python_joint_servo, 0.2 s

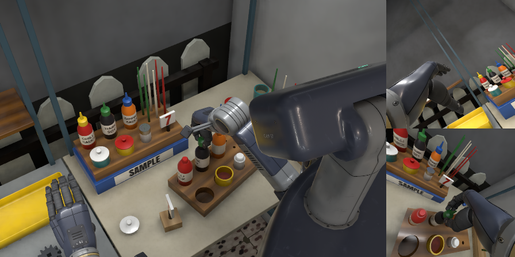R joints 54 12 -48 120 -7 -93 24, 434 -298 158, 2 -1 -100, 87 -50 2, 17, tips 15 30 124, 24 62 125, 6 62 125, -10 42 56, -22 41 51. L joints -46 -9 41 112 82 -24 -71, 508 80 254, 75 -44 -50, -43 25 -87, 96, tips 15 12 123, 21 -106 124, 4 -106 125, -13 -107 122, -28 -104 102. Torso joints 639. Base. Camera 2 336 1070, 39 -54 -75, -81 -59 0
right.servo_j([0.945, 0.209, -0.844, 2.101, -0.120, -1.626, 0.414])
right.gripper.move(0.017)
right.move_thumb(0.015, 0.030, 0.124)
right.move_index(0.024, 0.062, 0.125)
right.move_middle(0.006, 0.062, 0.125)
right.move_ring(-0.010, 0.042, 0.056)
right.move_little(-0.022, 0.041, 0.051)
left.servo_j([-0.805, -0.165, 0.722, 1.948, 1.423, -0.420, -1.234])
left.gripper.move(0.096)
left.move_thumb(0.015, 0.012, 0.123)
left.move_index(0.021, -0.106, 0.124)
left.move_middle(0.004, -0.106, 0.125)
left.move_ring(-0.013, -0.107, 0.122)
left.move_little(-0.028, -0.104, 0.102)
torso.move(0.639)
base.move(0.000, 0.000, 0.000)

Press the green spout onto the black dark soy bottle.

right.servo_j([0.955, 0.176, -0.846, 2.095, -0.138, -1.589, 0.399])
right.gripper.move(0.002)
right.move_thumb(0.017, 0.049, 0.118)
right.move_index(0.022, 0.051, 0.122)
right.move_middle(0.006, 0.054, 0.121)
right.move_ring(-0.011, 0.042, 0.057)
right.move_little(-0.021, 0.041, 0.052)
